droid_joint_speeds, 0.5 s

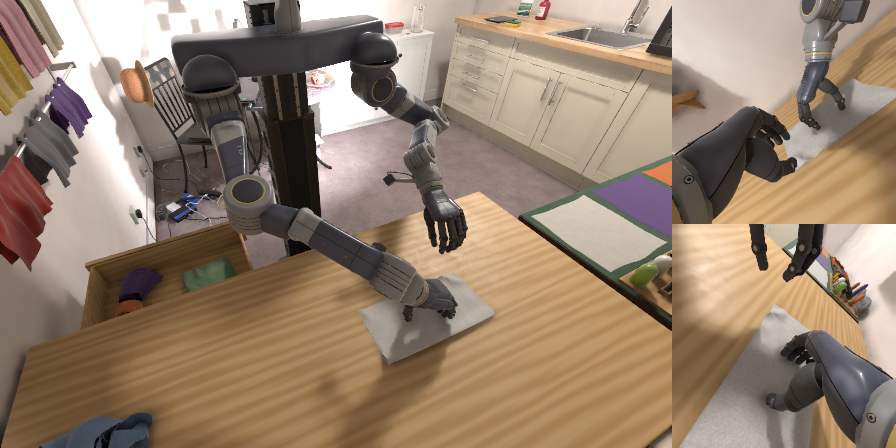R joints -4 75 -92 33 119 -56 -67, 575 103 795, 0 1 -100, 0 100 1, 65, tips 15 7 125, 21 87 126, 4 86 125, -13 87 122, -27 89 109. L joints 90 53 -113 124 6 -44 49, 470 208 872, 42 -7 -90, -89 13 -43, 29, tips 15 -25 124, 21 -69 125, 4 -69 125, -13 -69 122, -28 -71 110. Torso joints 531. Base. Camera 879 -232 1449, -69 27 -67, 39 92 -3

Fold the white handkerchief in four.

[-0.04, 0.00, 0.01, -0.04, 0.00, 0.00, -0.01, 0.48, 0.002, 0.020, 0.000, -0.001, -0.010, 0.000, 0.000, -0.005, 0.000, 0.000, -0.007, 0.000, 0.000, -0.009, 0.000, 0.00, 0.00, 0.00, 0.00, 0.00, 0.00, 0.00, 0.70, 0.000, 0.000, 0.000, 0.000, 0.000, 0.000, 0.000, 0.000, 0.000, 0.000, 0.000, 0.000, 0.000, 0.000, 0.000, 0.000, 0.000, 0.000, 0.000]
